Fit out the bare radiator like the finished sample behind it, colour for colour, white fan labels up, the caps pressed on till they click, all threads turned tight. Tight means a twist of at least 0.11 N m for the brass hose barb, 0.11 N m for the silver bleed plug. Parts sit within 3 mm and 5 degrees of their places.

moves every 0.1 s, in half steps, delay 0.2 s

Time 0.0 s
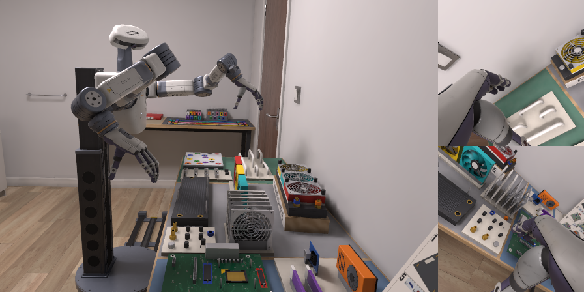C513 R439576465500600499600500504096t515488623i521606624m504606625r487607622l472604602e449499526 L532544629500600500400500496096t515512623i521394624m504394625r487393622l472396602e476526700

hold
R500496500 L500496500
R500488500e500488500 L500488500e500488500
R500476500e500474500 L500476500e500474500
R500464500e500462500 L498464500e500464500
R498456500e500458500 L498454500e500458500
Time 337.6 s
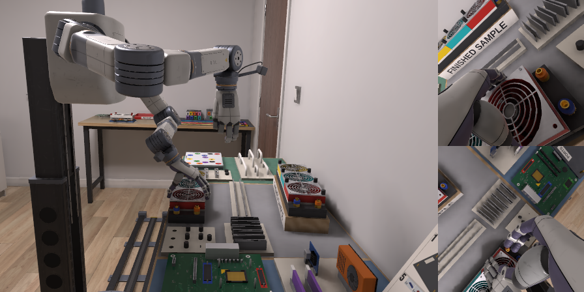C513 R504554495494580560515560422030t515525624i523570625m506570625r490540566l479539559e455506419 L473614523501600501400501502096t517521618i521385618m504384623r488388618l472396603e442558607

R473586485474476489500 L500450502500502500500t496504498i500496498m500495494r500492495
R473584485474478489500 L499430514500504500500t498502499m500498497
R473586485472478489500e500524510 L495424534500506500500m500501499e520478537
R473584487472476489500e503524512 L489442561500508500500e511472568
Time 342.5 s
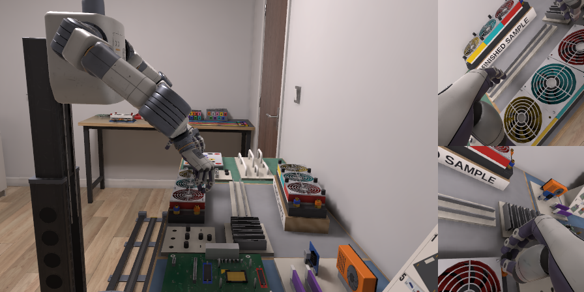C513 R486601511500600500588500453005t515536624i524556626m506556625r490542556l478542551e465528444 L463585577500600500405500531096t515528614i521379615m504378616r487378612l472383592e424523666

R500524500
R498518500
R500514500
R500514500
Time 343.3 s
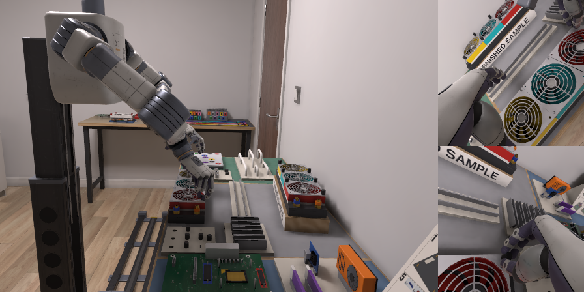C513 R485608511501600500588499453005t515536624i524556626m506556625r490542556l478542551e464531446 L463585577500600500405500531096t515528614i521379615m504378616r487378612l472383592e424523666

R500498500t501506499i499497499m500497499
Rt500499500i500499500m500499500
R500498500t500498500i500502500m500502500
R500496500t500496500i500504500m500504500
R502486498t500492500i500513500m500511500r500499502l500499501
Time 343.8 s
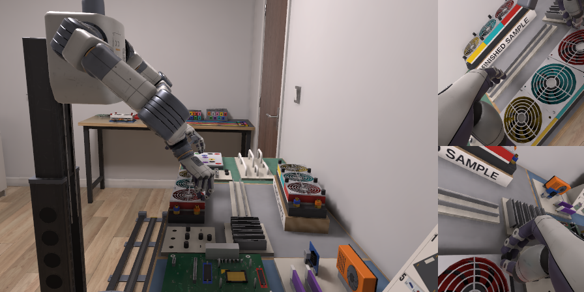C513 R485608511501600500588499453007t515534624i524556626m506557626r490542556l478542551e464531445 L463585577500600500405500531096t515528614i521379615m504378616r487378612l472383592e424523666

R504478496t500493500i500510500m500510500r500497503l501497503
R514478491t500497500m500506500r500499506l500499503
R522486489500500502500i499500500m500501500r500500504l500500504
R522494489r500499503l501499505
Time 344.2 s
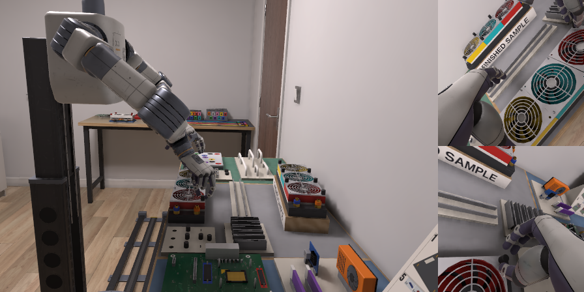C513 R486604511501600500588499453025t515527624i524567626m506567626r490540559l478540553e464529444 L463585577500600500405500531096t515528614i521379615m504378616r487378612l472383592e424523666

R516502489500498502500r500500502l500500503e504488494
R508508494r500500502l500500502
R502512498500500500500r500500502l500500502
R500516502r500500502l501499502
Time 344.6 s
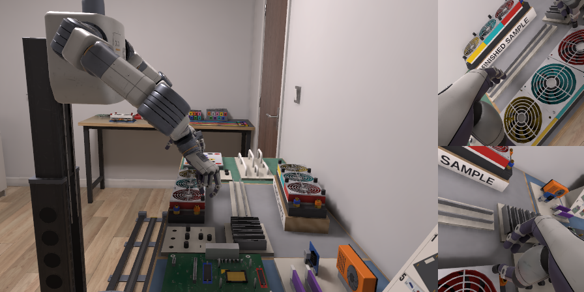C513 R490604508500600500588500453025t515527624i523567626m506567626r490540563l478540557e465527442 L463585577500600500405500531096t515528614i521379615m504378616r487378612l472383592e424523666

R500520500
R500528498r500501501
R500532496t501498501
Rt502498501
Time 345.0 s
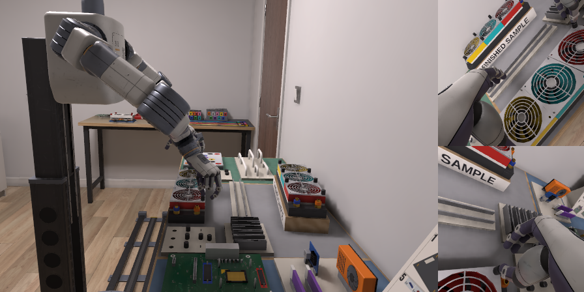C513 R490605509500600501588500453024t513528624i523567626m506567626r490540565l479539560e464528443 L463585577500600500405500531096t515528614i521379615m504378616r487378612l472383592e424523666

Rt503497502
R500520494t504497502
R500508494
R500496496t504496502
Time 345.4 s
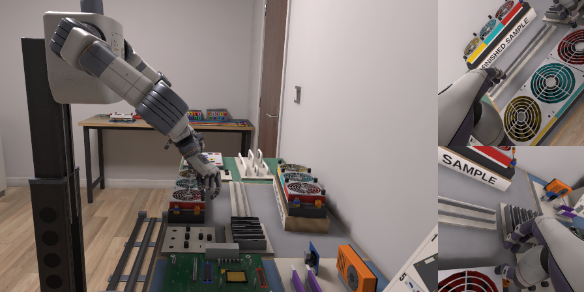C513 R490605509500600501588501453023t513529624i523567626m506567626r490540566l479539560e464528442 L462585577500600500405500531096t515528614i521379615m504378616r487378612l472383592e424523666

R500486498e506490502
Rt501498500
R498492502t499501499
Rt498502499
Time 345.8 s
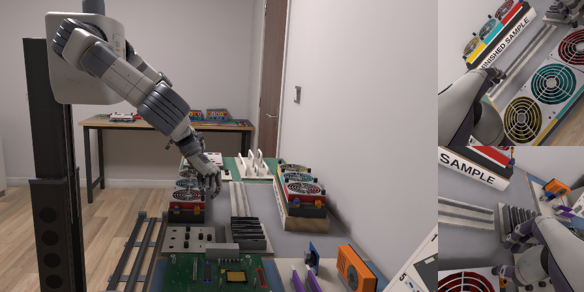C513 R490603508500600500588500453027t517525626i523567626m506567626r490540566l479539560e465526442 L463585577500600500405500531096t515528614i521379615m504378616r487378612l472383592e424523666

hold
hold
hold
R491488486500496500500t500497500i500503500m500503500
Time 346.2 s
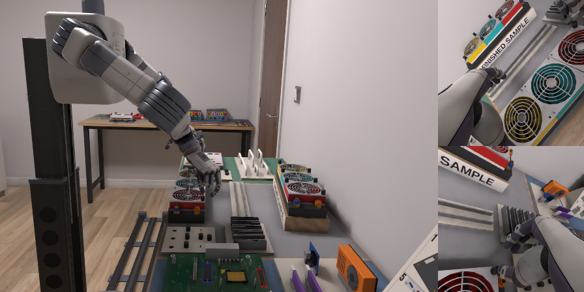C513 R490603508500600500588500453025t515526625i523567626m506567626r490540566l479539560e465526442 L463585577500600500405500531096t515528614i521379615m504378616r487378612l472383592e424523666

R483482471500488500500
R470502443500478500500
R457532422500470500500e451476420
R450546412500466500500e440474416
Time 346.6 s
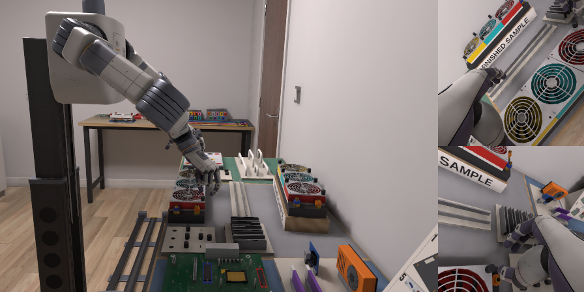C513 R488600504500600500591500459030t515524625i523569626m506570626r490540566l479539560e461523434 L463585577500600500405500531096t515528614i521379615m504378616r487378612l472383592e424523666

R452546416500468500500e437476425
R463546435500476500500e448486446
R476542459500484500500e467496471
R489528480500492500500
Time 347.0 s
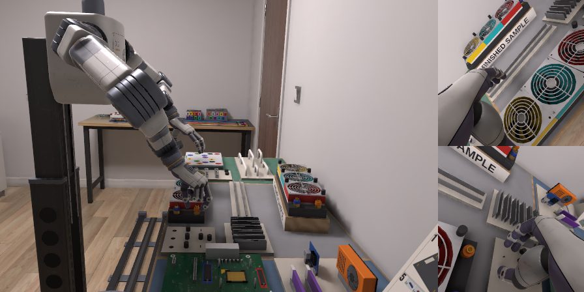C513 R478610486500600500598500481031t515523625i523569626m506570626r490540566l479539560e449519419 L463585577500600500405500531096t515528614i521379615m504378616r487378612l472383592e424522666

hold
hold
hold
R500512500t500507500i500493500m500494500
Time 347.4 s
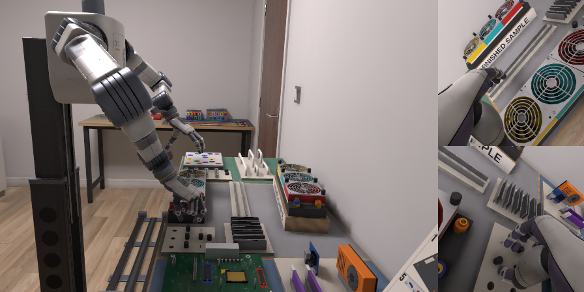C513 R476615482500600500599500486031t515523625i523569626m506570626r490540566l479539560e447519417 L463585577500600500405500531096t515528614i521379615m504378616r487378612l472383592e424522666

R500528500
R500534502t500507500i500493500m500494500
R500532502t500505500i500493500m500494500
R500520500t500505500i500493500m500494500
